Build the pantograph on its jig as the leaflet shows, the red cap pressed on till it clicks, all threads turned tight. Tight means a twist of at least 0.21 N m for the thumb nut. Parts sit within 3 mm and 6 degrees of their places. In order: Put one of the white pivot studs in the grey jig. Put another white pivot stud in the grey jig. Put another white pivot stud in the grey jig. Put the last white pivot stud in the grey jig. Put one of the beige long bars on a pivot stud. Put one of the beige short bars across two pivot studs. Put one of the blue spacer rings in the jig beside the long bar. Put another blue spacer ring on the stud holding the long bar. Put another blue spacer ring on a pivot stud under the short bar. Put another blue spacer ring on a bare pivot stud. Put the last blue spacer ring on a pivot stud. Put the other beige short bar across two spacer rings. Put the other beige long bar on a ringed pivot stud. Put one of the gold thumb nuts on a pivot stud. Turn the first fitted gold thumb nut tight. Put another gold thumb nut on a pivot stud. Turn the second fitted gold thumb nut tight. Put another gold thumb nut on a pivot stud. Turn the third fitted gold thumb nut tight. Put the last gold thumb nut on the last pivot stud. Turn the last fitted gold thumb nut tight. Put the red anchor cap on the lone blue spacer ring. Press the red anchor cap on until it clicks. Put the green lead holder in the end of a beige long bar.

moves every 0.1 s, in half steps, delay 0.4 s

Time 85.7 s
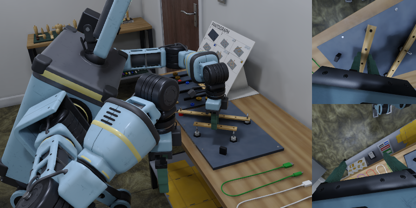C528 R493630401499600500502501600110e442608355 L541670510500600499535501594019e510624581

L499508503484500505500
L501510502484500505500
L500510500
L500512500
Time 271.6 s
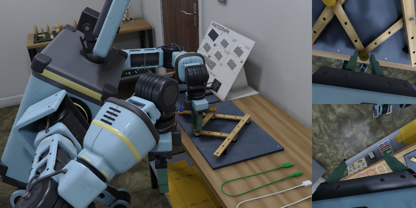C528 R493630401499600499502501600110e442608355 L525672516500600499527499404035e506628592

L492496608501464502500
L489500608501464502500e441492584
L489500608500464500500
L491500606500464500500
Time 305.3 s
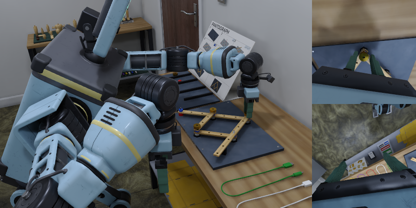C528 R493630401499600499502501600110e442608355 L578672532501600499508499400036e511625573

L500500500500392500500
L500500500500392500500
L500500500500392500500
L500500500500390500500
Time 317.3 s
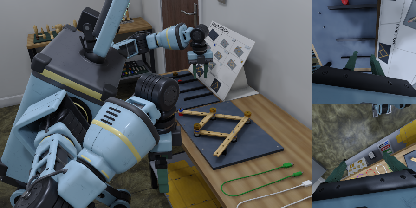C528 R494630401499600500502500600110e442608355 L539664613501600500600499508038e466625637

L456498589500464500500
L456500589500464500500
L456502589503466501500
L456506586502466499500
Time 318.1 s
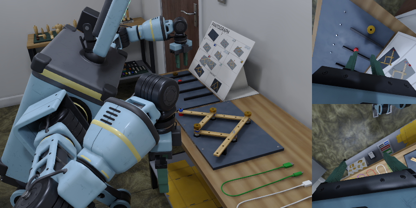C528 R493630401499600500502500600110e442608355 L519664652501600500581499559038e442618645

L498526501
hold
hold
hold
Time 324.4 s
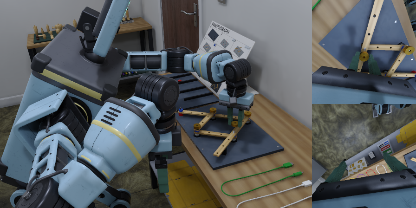C528 R493630401499600499502501600110e442608355 L559667506501600499416501554026e512624568

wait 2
L499502498
L498504494
L496506491
L495506492
L496508493
L496508493
L497508495
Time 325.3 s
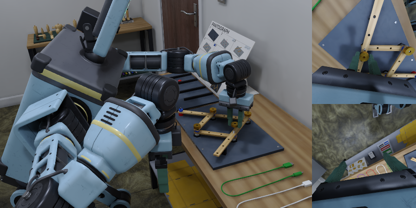C528 R493630401499600499502501600110e442608355 L559667506501600499416501554026e512624568

L498510497
L499510498
L500510500
L500508500
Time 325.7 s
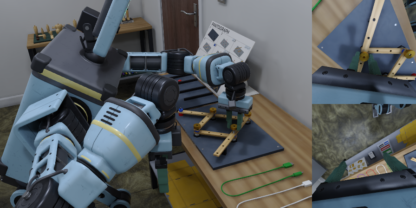C528 R493630401499600499502501600110e442608355 L558669504501600499416501554026e512625567

L500508500
L500506500
L500504500
L500500500
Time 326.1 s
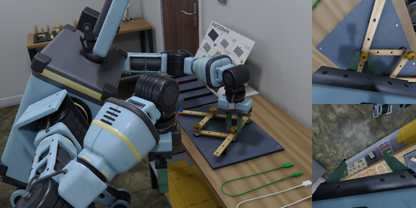C528 R493630401499600499502501600110e442608355 L558671504501600499416501554026e512626567

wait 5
L500500500501518502500
L500500500501550502500
L500502500500572500500
L500502500500578500500
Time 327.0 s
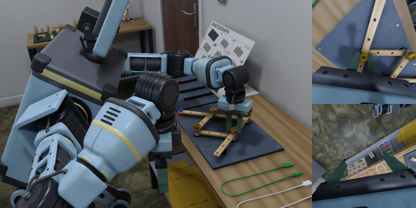C528 R493630401499600499502501600110e442608355 L558672504501600499416501554026e512627567

L500502500500580500500
L500502500500580500500
L500502500500580500500
L500502500502580499500
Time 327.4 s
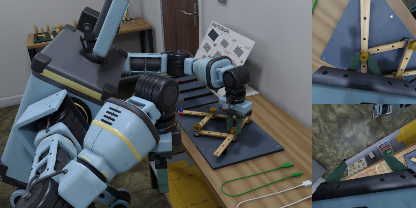C528 R493630401499600499502501600110e442608355 L558672504500600499437501578026e512627567

L500502500502580499500
L500502500500580500500
L500502500500580500500
L500500500500580500500
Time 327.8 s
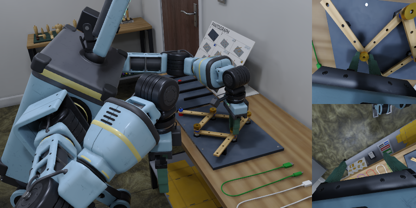C528 R493630401499600499502501600110e442608355 L558672504501600499492501600026e512626567

L500500500500580500500
L500502500500580500500
L500502500502580499500
L500502500502580499500
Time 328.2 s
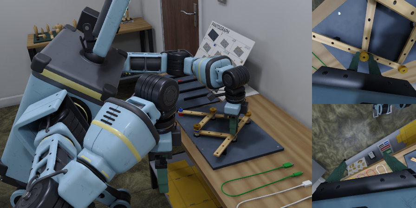C528 R493630401499600499502501600110e442608355 L558672504501600499550500587026e512626567

L500502500500580500500
L500500500500580500500
L500502500500580500500
L500502500500580500500
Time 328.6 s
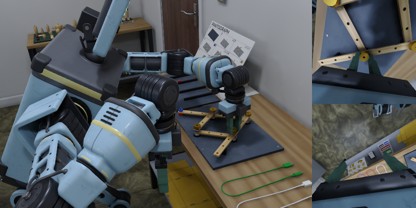C528 R493630401499600499502501600110e442608355 L557672504502600499590499543026e512626567

L500500500500580500500
L500500500500580500500
L500500500500580500500
L500502500500580500500
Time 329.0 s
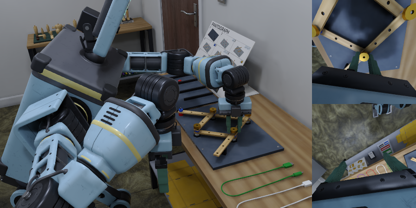C528 R493630401499600499502501600110e442608355 L557672504501600499599498484026e512626567

L500502500500580500500
L500502500500580500500
L500502500500580500500
L500502500500580500500
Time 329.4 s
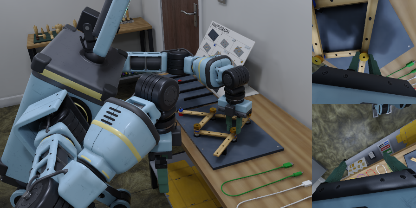C528 R493630401499600499502501600110e442608355 L557672504501600498572498431026e512625568

L500502500500580500500
L500500500500580500500
L500500500500580500500
L500502500500580500500
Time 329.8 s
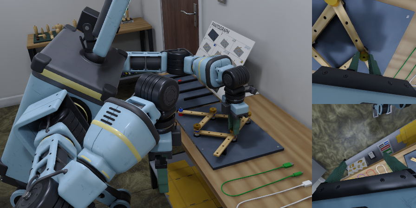C528 R493630401499600499502501600110e442608355 L557672504501600498521498402026e512625568

L500502500500572500500
L500502500500544500500
hold
hold
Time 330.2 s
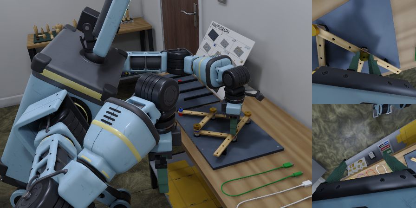C528 R493630401499600499502501600110e442608355 L557672504501600499462499408026e512625568

L500502500500492500510
L500502500500454500500
L500502500500414500500e500502500
L502502499500396500500
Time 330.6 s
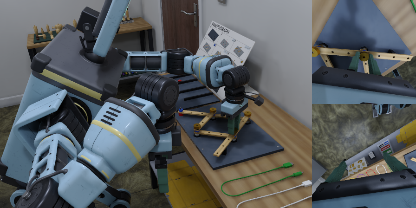C528 R493630401499600499502501600110e442608355 L557672504501600499433499426026e512625568

L502502499500392500500
L500502500500390500500
L500502500500390500500e498504501
L500500500499392498500
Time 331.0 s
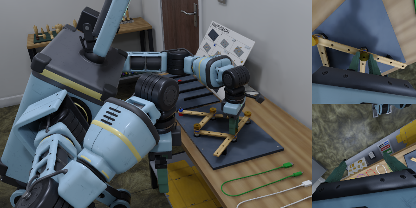C528 R493630401499600499502501600110e442608355 L557672504501600499460499408025e512625568

L500498500499392498500
L500500500500392500500
L502500499500392500500e499504496
L500500500500392500500
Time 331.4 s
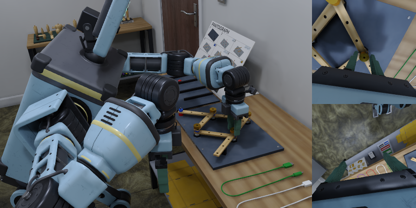C528 R494630401499600499502501600110e442608355 L557672504501600499539499408036e512627567

L500500500498392501500
L500500500498392501500
L500500500500392500500e499506498
L500500500500392500500
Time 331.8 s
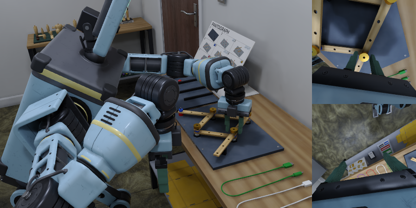C528 R494630401499600499502501600110e442608355 L558672504502600499594498465036e512628567

L500500500500392500500
L500500500500392500500
L500500500500392500500e498508497
L500500500500390500500
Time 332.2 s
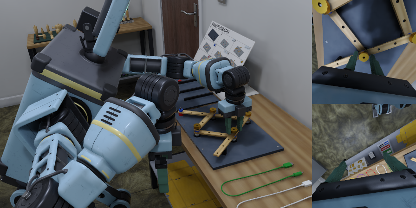C528 R493630401499600499502501600110e442608355 L558672504501600499590499544036e511630566

L500500500500392500500
L498502501500392500500
L500500500500392500500e498510497
L499500498499392498500
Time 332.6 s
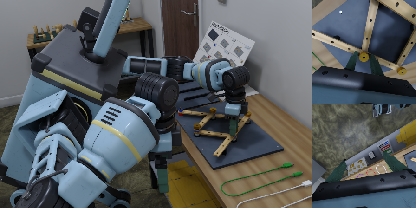C528 R493630401499600499502501600110e442608355 L558672504501600500529500596036e511632565

L500500500499392498500
L500502500500392500500
L500500500500392500500e497510492
L500500500500392500500
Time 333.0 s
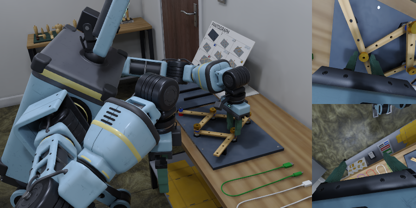C528 R493630401499600499502501600110e442608355 L558672504500600500451501587036e511635564

L500500500500406500464
L499502498500482500500
L500500500500564500500e505476516
L500500500500602500500
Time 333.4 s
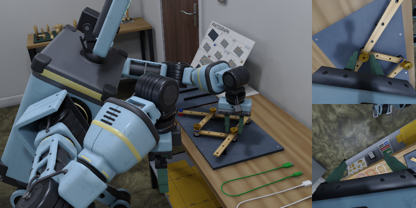C528 R494630401499600499502501600110e442608355 L557672504500600499403501524036e510638562

L500500500500608500500e506476513
L500500500500608500500
L500500500500608500500
L500500500500608500500
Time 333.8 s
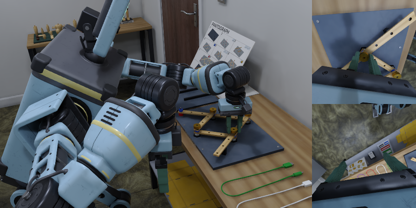C528 R493630401499600499502501600110e442608355 L557672504500600499400500509027e510638562

L500500500500608500500e503484505
L500500500500610500500
L500500500500610500500
L500500500500608500500
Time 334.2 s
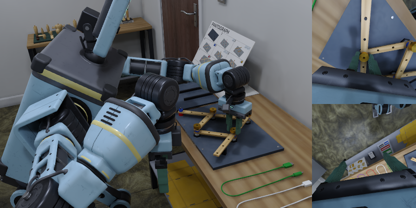C528 R493630401499600499502501600110e442608355 L557672504501600499437501578026e511634565

L502500499501608502500
L502500499501608502500e501484504
L500500500500608500500
L500500500500608500500
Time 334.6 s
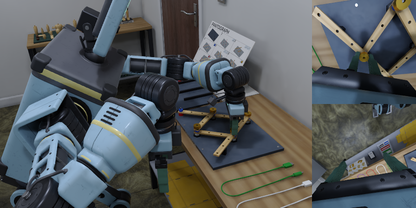C528 R493630401499600499502501600110e442608355 L557672504501600499514500599026e511631566

L500500500500610500500
L500500500500610500500
L500500500500608500500e502488503
L500500500500608500500
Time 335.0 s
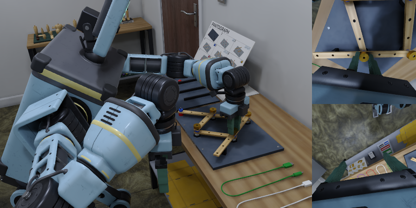C528 R493630401499600499502501600110e442608355 L558672504501600499582499558026e512629566

L500500500500608500500
L500500500500608500500
L500500500502608499500
L500500500502610499500e501488502
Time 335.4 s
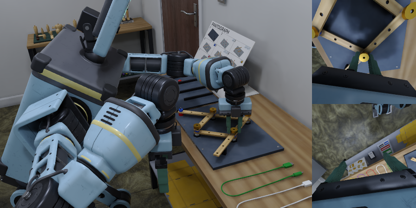C528 R493630401499600499502501600110e442608355 L558672504501600499598498480026e512627567

L500500500500610500500
L500500500500608500500
L500500500500608500500
L500500500500608500500e502488499
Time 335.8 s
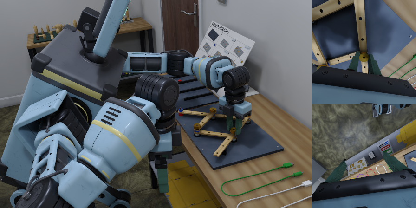C528 R493630401499600499502501600110e442608355 L558672504501600498553498415026e512626567

L500500500502602499500
L500500500502564499500
L500500500500522500500
hold
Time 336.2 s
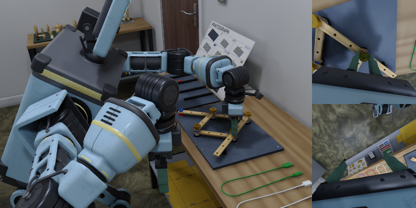C528 R493630401499600499502501600110e442608355 L558672504501600498474498403026e512625568

L501500502500500500500
hold
L500500500500492500510
L500500500500454500500
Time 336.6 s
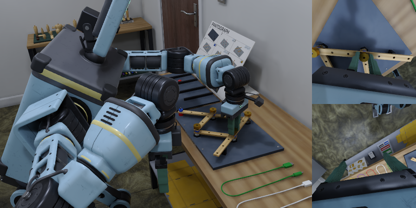C528 R493630401499600499502501600110e442608355 L557672504501600499432499427026e512623568

L500500500500414500500
L500500500500396500500
L500500500500392500500e500502500
L500500500500392500500
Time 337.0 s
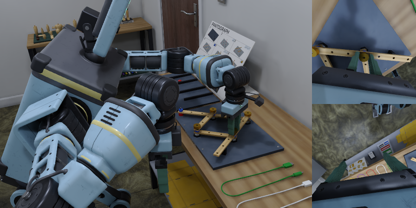C528 R493630401499600499502501600110e442608355 L558672504500600498437499422036e512624568

L500498500500392500500
L500500500500392500500
L500500500500392500500e501504497
L500500500500392500500
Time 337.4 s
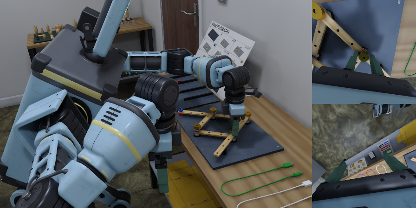C528 R493630401499600499502501600110e442608355 L558672504501600498509498400036e512625568

L500500500500390500500
L500500500500390500500e499504498
L500500500500392500500
L500498500500392500500
